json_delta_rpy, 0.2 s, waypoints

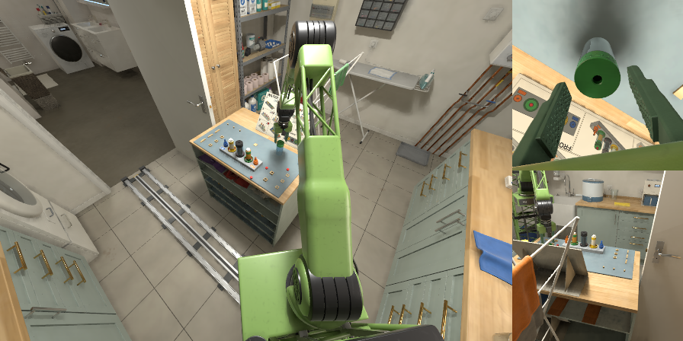R 912 -110 965, 0 0 -100, -7 100 0, 64. Base. Head -8 50. Camera 17 184 1759, 64 -9 -77, -14 -99 0

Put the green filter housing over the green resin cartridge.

{"arm": {"position": {"x": -1.4, "y": -0.2, "z": -22.6}, "rotation": {"roll": 0.0, "pitch": -0.1, "yaw": 0.0}}, "base": {"forward": -0.1, "left": 0.0, "turn_left": 0.0}, "head": {"pan": 0.1, "tilt": 0.0}}
